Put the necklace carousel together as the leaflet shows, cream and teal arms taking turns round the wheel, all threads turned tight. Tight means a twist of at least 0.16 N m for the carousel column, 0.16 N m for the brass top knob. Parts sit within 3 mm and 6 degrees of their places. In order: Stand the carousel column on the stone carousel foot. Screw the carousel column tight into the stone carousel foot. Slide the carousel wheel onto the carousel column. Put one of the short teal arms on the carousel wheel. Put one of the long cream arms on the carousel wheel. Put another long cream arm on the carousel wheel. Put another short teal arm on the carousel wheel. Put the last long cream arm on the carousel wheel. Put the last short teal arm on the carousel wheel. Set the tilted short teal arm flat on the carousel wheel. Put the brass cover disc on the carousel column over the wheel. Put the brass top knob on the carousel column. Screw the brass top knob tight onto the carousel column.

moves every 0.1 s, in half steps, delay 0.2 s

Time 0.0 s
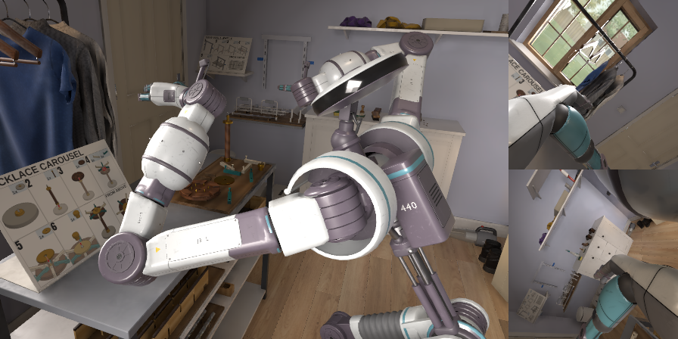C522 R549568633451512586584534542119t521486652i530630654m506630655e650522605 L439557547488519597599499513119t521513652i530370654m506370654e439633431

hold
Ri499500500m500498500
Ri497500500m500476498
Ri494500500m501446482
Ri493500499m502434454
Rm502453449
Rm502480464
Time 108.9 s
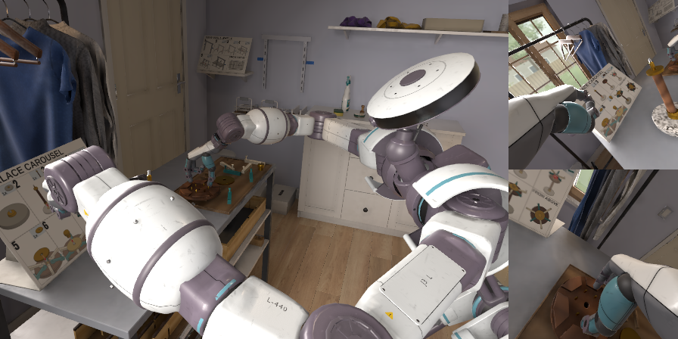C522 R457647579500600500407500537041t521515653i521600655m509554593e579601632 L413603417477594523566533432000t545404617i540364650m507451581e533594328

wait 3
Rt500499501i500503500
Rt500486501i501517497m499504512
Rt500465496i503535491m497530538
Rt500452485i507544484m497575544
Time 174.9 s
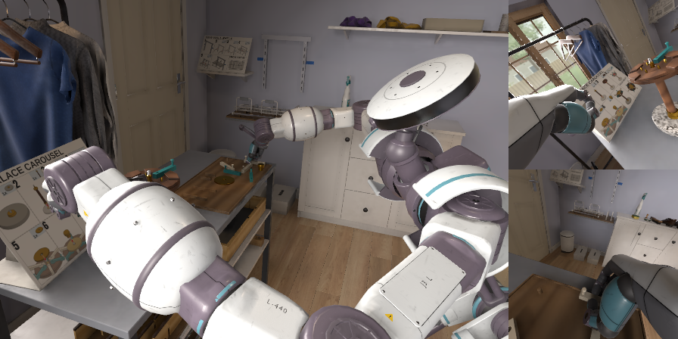C522 R506661671467594511536501593001t528540633i527570635m509554591e627590638 L413603417477594524566533432000t545404617i540364650m507451581e533594328

Rt498514494i502487493m500500496
Rm500500496
Rm500500496
hold
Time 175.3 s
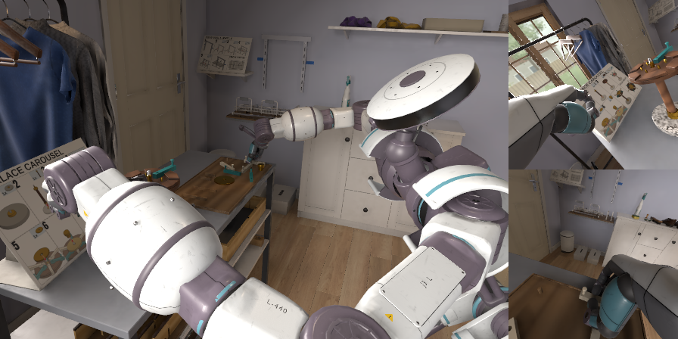C522 R506661671467594511536501593001t528541633i527570635m509554586e627590638 L413603417477594524566533432000t545404617i540364650m507451581e533594328

Rm500500496
R502508502
R495508497
R490508491m500501498
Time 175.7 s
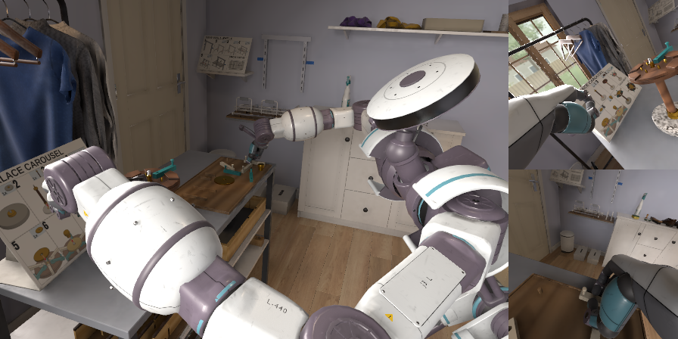C522 R506661671468594511536501593001t527541633i527570635m509554581e627590638 L413603417477594524566533432000t545404617i540364650m507451581e533594328

R485508486
R483508485
R481508483
R483508485t500510496i502490495m500501500
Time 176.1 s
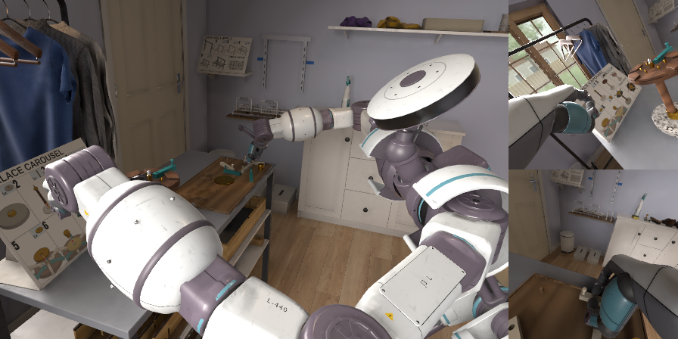C522 R504661669467594512536501593001t527542633i527570635m509555579e625590639 L414603418477594523565533432000t545404617i540364650m507451581e533594328

R486508488t501503499i501496498
Rt501499500i500499500m500499500
Ri500501500m500499500
Rt500498501
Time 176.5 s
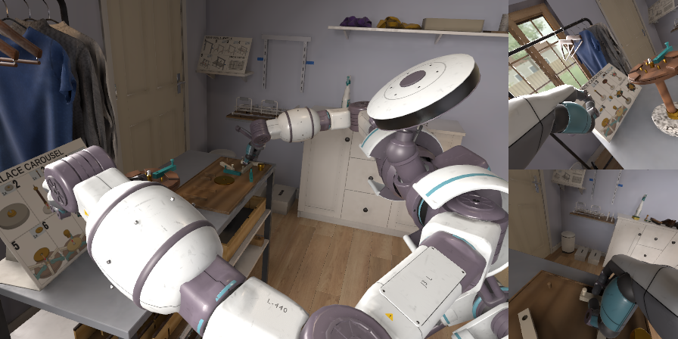C522 R502661667468594512536500593001t526542632i527571636m509556579e622591639 L414603417477594523566533432000t545404617i540364650m507451581e533594328

Rt500498500i500501499
Rt500496500i500503500
R502500500t500493500i499509500m500500504
Rt498494501i498511500m500500507
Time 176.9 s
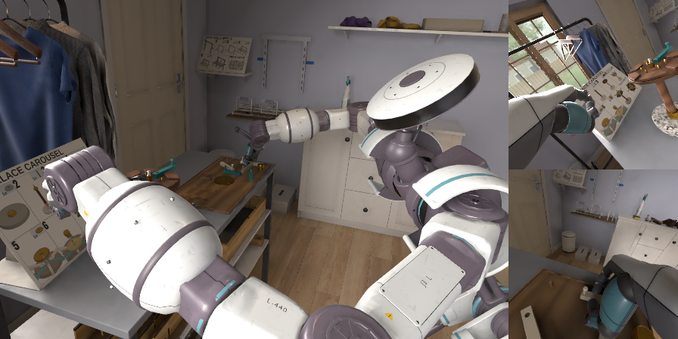C522 R501662667468594512536500593004t526539633i527573635m509555579e622591639 L413603417477594523566533432000t545404617i540364650m507451581e533594328

Rt498497500i498510499m500501509
Rt499500500i499507499m500500508
Rt499501500i499505500m500500506
Ri499503501m500500504
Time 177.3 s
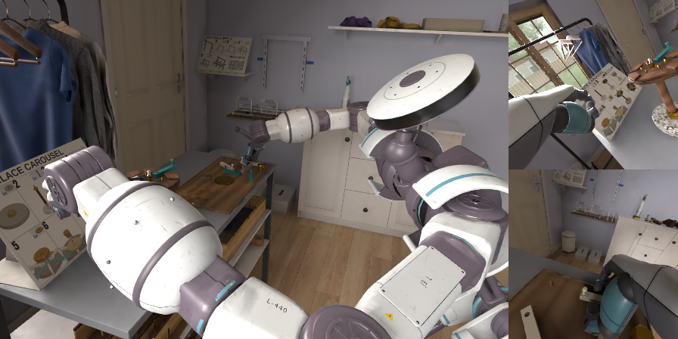C522 R502662667468594512536500593015t525533633i526583634m509555587e622591639 L413603417477594524566533432000t545404617i540364650m507451581e533594328

Ri499501502
Rt500501500
R500508500500498500500i500500502
R500512498502498498500i500501501
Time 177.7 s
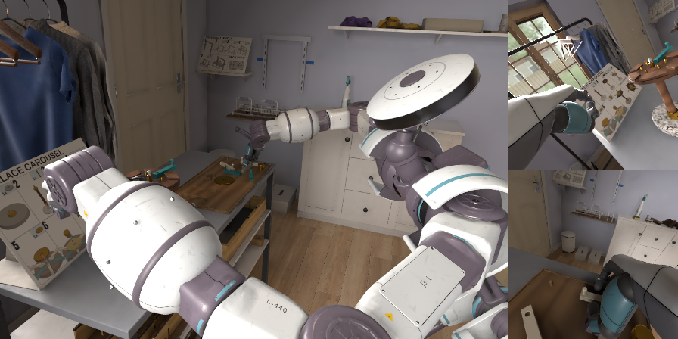C522 R502662667468594512536500593015t524534633i525585635m509555592e622591639 L413603417477594524566533432000t545404617i540364650m507451581e533594328

R502512498t500503500i500496501
R500512498
Ri500496501
Ri501496500
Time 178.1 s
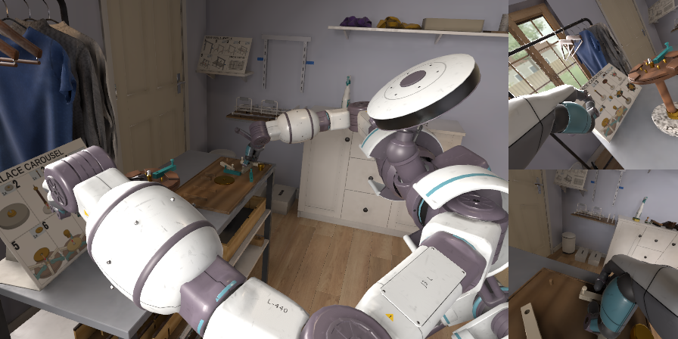C522 R502662666469594513535499594011t525536633i526581635m509555592e622591639 L414603417477594524566533432000t545404617i540364650m507451581e533594328

Rt500502500i501495500
Ri500495500
Rt499502501i500496501
Rt499503500i500495500
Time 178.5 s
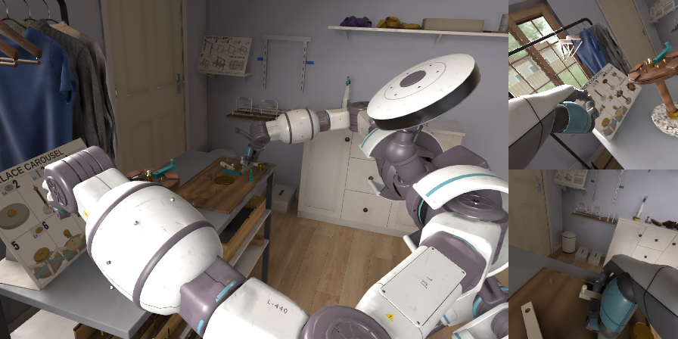C522 R502662666468594513535499594007t525538633i527576635m509555592e622591639 L414603417477594524566533432000t545404617i540364650m507451581e533594328

Rt499504500i500495500
Ri501495499
Rt500504501i501495500
Rt500501500i501498499
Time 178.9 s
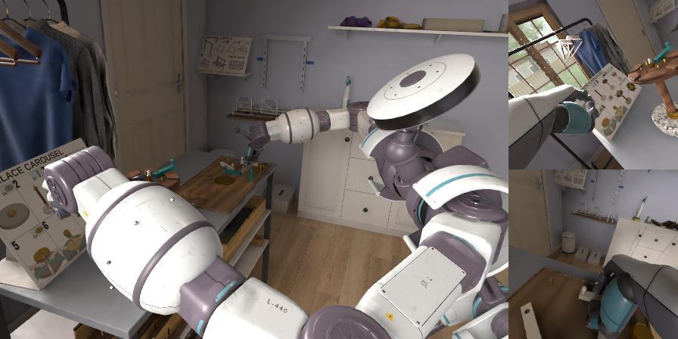C522 R502662666468594513535499594003t525540633i527572636m509555592e622591639 L414603417477594524566533432000t545404617i540364650m507451581e533594328

Rt500506497i501494496m500500498
Rt501511495i502489493m500499496
Rt501513494i502488493
Rt501513495i502488494m500500496
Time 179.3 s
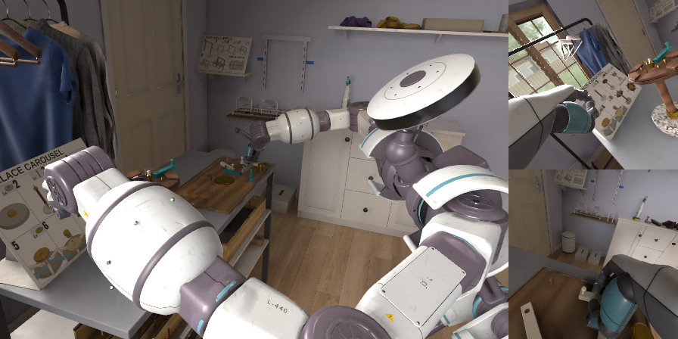C522 R502662666469594513535499594001t525541632i527570635m509555590e622591639 L414603417477594524566533432000t545404617i540364650m507451581e533594328

Rm500500496
Rm500500496
Rm500500496
hold
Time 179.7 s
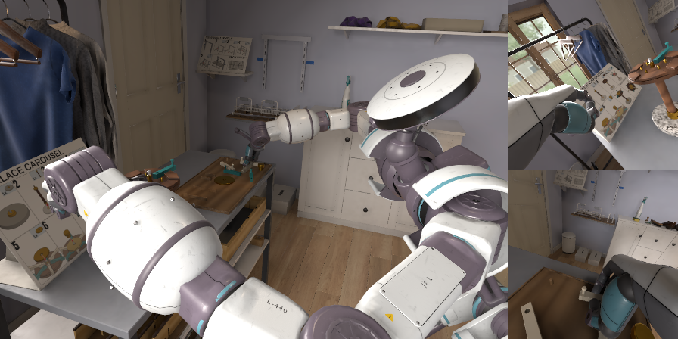C522 R502662666469594513535498594001t524541632i527570635m509554585e622591639 L414603417477594524566533432000t545404617i540364650m507451581e533594328

Rm500500496
R500496502
R500472500498498500500
R497448492498494502500i503487493m500501498
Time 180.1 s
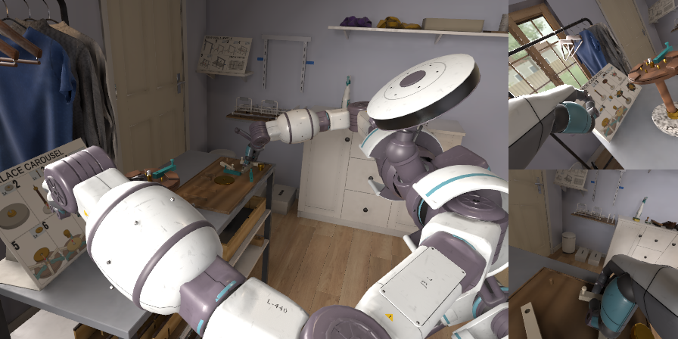C522 R502662666469594513535499594001t524541632i527571635m509554581e622591639 L413603417477594524566533432000t545404617i540364650m507451581e533594328

R496430474500486502500t501509496i502490495e524498500
R492432455500476502500t501505498i501494497m500502498
R488440441500466502500m500501499
R487452433500460500500
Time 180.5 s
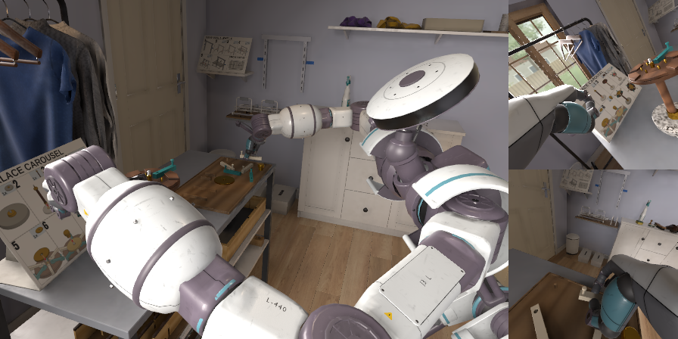C522 R501650662466594510526499596001t524542632i528570636m509556578e626590639 L413603417477594524566533432000t545404617i540364650m507451581e533594328

R484454430500458502500
R486452431500458502500t501507497i501493496
R486450431500458502500t501508497i501491495
R486450429498458502500t501509496
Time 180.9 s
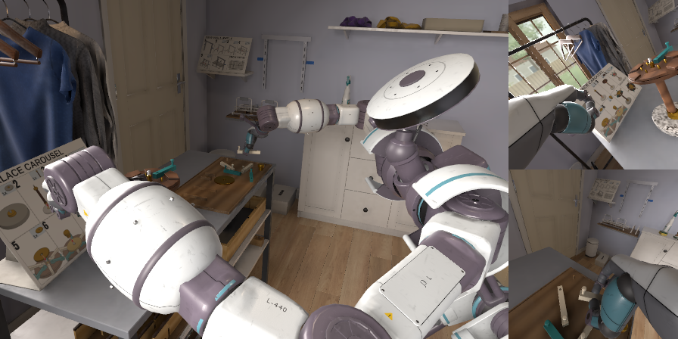C522 R498640648465594501498498600001t524541632i528570636m509556578e632588638 L413603417477594524566533432000t545404617i540364650m507451581e533594328

R484452430498458502500t502511496i502489494
R484452430498458502500t502512495i503488493e512504498
R484452430498458502500t502513495i503487493
R484452430498458502500
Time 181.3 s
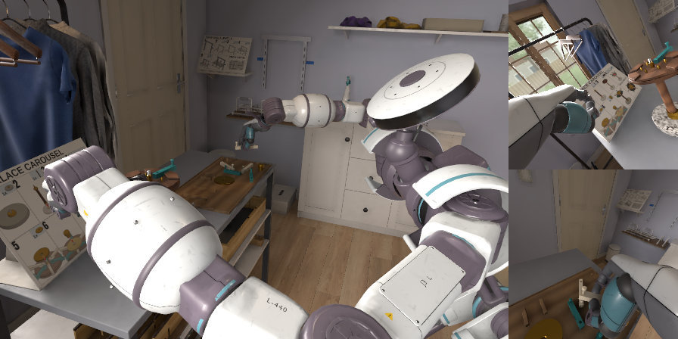C522 R495630633465593491470498595001t525542633i528570636m509556578e635588637 L413603417477594524566533432000t545404617i540364650m507451581e533594328

R484452430498458502500
R484450430498458502500
R482450430498458502500
R482452430498458502500
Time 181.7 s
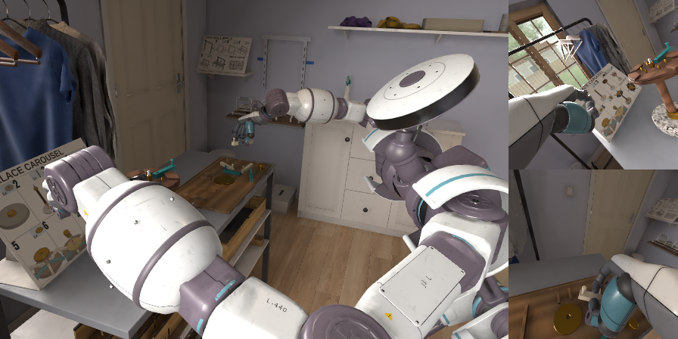C522 R491621618468593481443498582001t525542633i529570636m509556578e635588637 L413603417477594523566533432000t545404617i540364650m507451581e533594328

R482452430496458503500
R482452430496458503500
R482454430498460500500
R482456428498460500500
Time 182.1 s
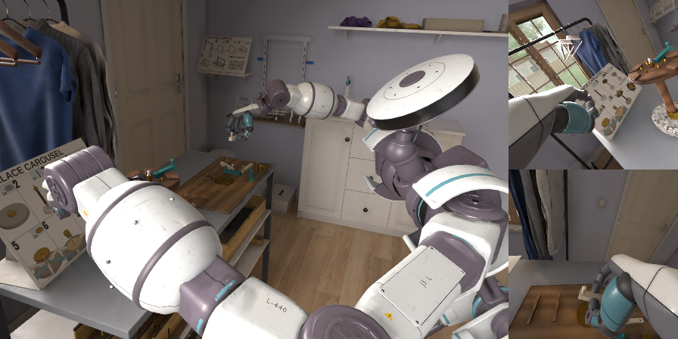C522 R488611603474592472422498563001t525542633i529570636m509556578e631589638 L413603417477594523566533432000t545404617i540364650m507451581e533594328

R482458428498458500500t502510495i500488493
R481460426496458503500t502509496i500490494
R481464426496458503500t502510495i501489493
R484472442498468500500t502512495i502488493
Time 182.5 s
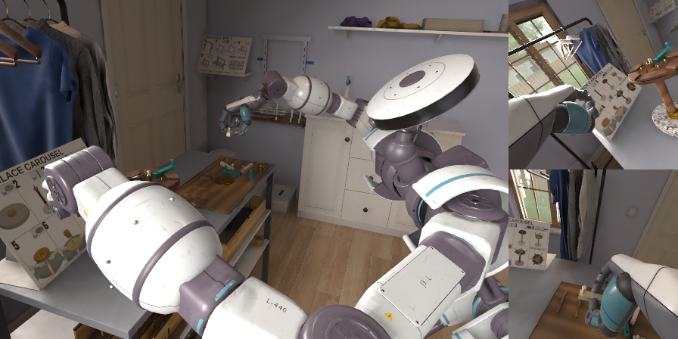C522 R485602588483592465407497538001t525542633i528570636m509556578e621590639 L413603417477594523566533432000t545404617i540364650m507451581e533594328

R491486469498482500500t502513494i502487492
Rt502511495i501489493
Rt502509496i501490495
Rt501505498i500494497
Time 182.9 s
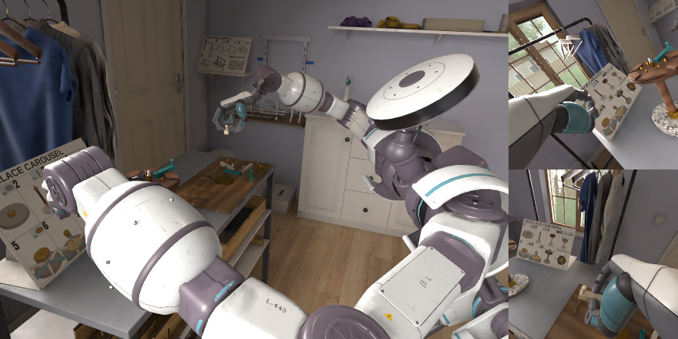C522 R483599580488592462403497523001t525542633i528570636m509556578e614590639 L413603417477594523566533432000t545404617i540364650m507451581e533594328

R499500494500498500500
R493490469500484500500
R486480440500470500500
R479476422498460500500
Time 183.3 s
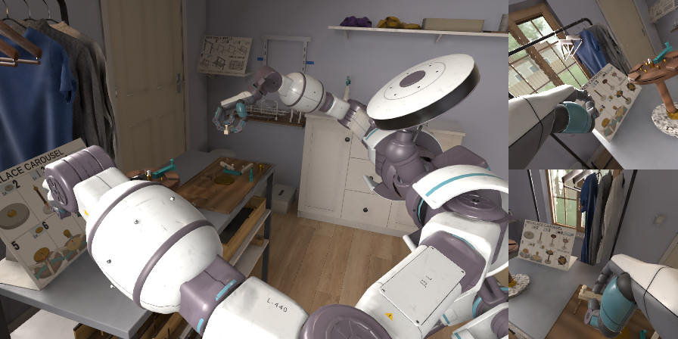C522 R483598578490591461402497520002t525541633i527571636m509556578e613591639 L414603417477594523566533432000t545404617i540364650m507451581e533594328

R478478421498458500500e422504493
R478480421498458500500t501506498e421500489
R480480418498460500500t501505498e418498486
R480486416498460500500e416502482
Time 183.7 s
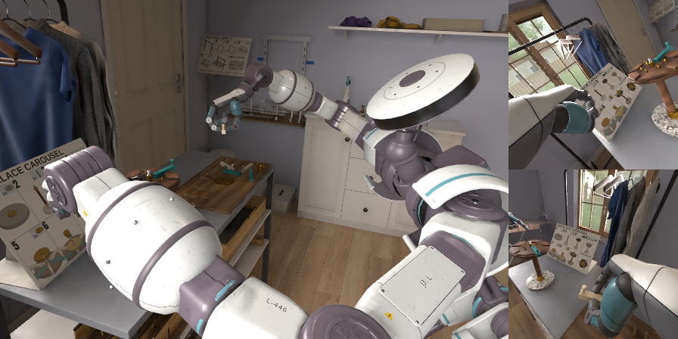C522 R479593562501591459400497491002t525541633i527571636m509556578e597592637 L413603417477594523566533432000t545404617i540364650m507451581e533594328

R480488416498460500500e411506477
R479492414498458498500e412504474
R479494414498458498500
R479496414498458500500
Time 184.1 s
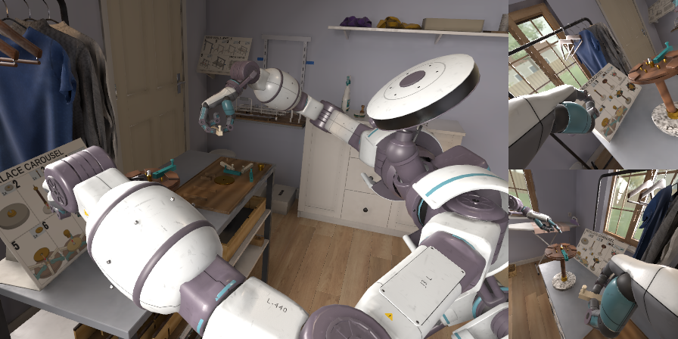C522 R475591545513591460407497463002t526541633i527570636m509556578e579592633 L413603417477594523566533432000t545404617i540364650m507451581e533594328

R479500412498460500500
R479500412498460498500
R477500411498460498500e403504445
R479502410498460498500e407502441
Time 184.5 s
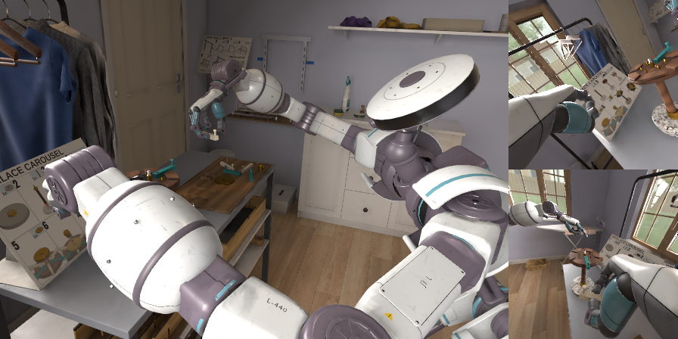C522 R472590528524590464422497438002t526541633i527570636m509556578e560593624 L413603417477594523566533432000t545404617i540364650m507451581e533594328

R479500410498460500500e405502433
R479498412498460500500t500507497i501493496e406504427
R481500412498458498500t500506498i501494497e410502422
R481502410498458498500
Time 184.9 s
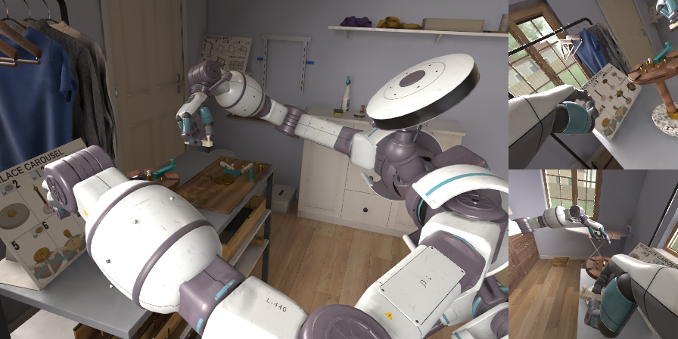C522 R467590510534590472442496418002t525541633i527570636m509556578e541594611 L413603417477594523566533432000t545404617i540364650m507451581e533594328

R479500410500460498500t501507497i502492496
R481500410500460500500t501509496i502491495
R481500410500460500500t501510495i502490494e421492396
R484508416500462500500t502512495i502489494e432492400
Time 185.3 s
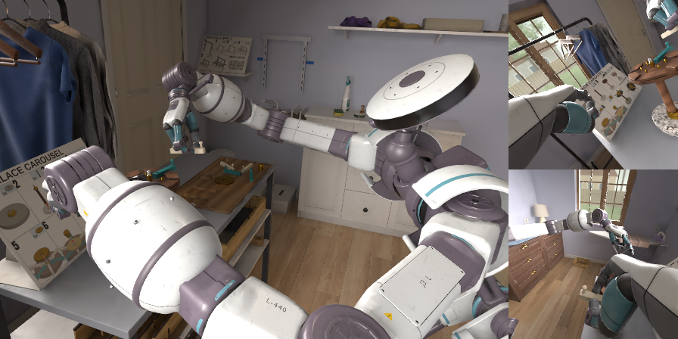C522 R464590493542589482468496405002t525541633i528570636m509556578e523594593 L413603417477594523566533432000t545404617i540364650m507451581e533594328

R483516426500466498500t501513495i502487493e444494408
R490530453500478498500
R496536478t502513494
R500526498
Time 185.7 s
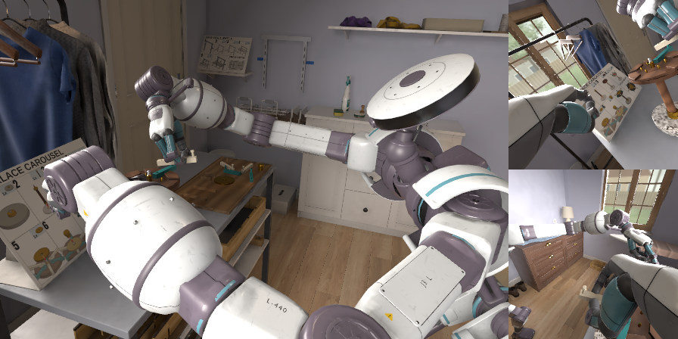C522 R461594478546588492491495400001t525542633i527571636m509556578e511594575 L413603417477594523566533432000t545404617i540364650m507451581e533594328

R501510504500500502500t502509496i502490495
R500500502t501505498i501494497
hold
hold
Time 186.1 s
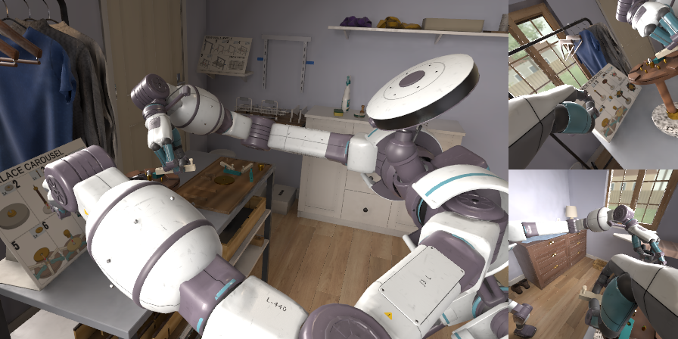C522 R461597478546589492492496400001t525541633i527571636m509556578e511596575 L414603418477594523566533432000t545404617i540364650m507451581e533594328

hold
R500504500500496500500
R500508498500492498500
R500508498
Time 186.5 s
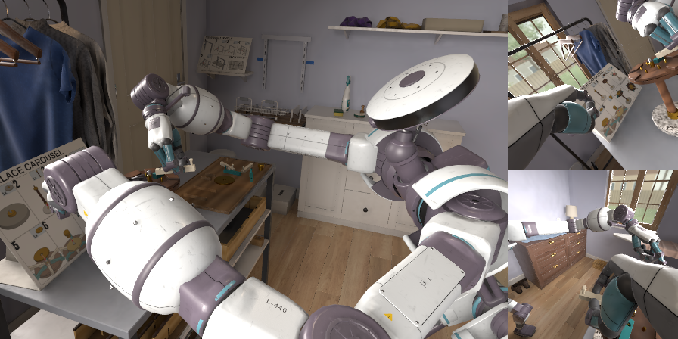C522 R461597478546589493493496400002t525541633i527571636m509556578e511596575 L413603417477594523566533432000t545404617i540364650m507451581e533594328

hold
hold
R502500500
hold
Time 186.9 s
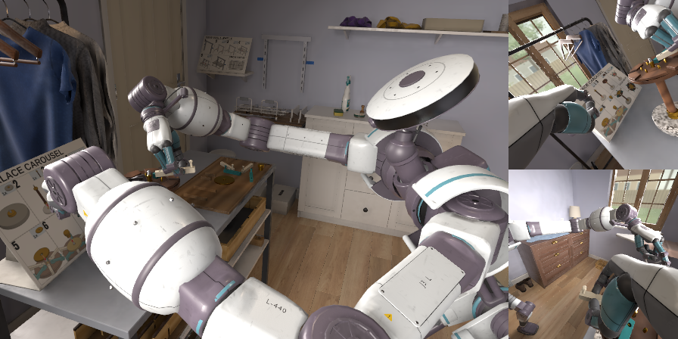C522 R460598478547588494495496400002t525541633i527571636m509556578e511596574 L413603417477594523566533432000t545404617i540364650m507451581e533594328

hold
R500508498
R500514498502498502500
R502516500
